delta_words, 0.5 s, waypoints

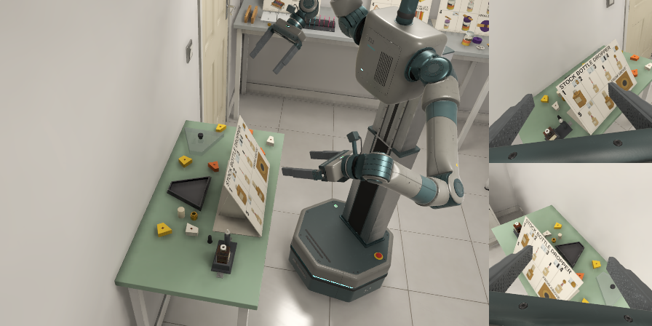R 116 817 1462, -60 66 -46, -60 0 80, 128. L 215 887 983, -66 48 57, 70 12 71, 128. Base. Camera 1350, 3 67 74, 100 -5 0

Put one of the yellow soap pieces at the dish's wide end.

R left 4 down 2 near 9 tipaway 0 L left 4 down 5 near 9 tipaway 1 B588562451
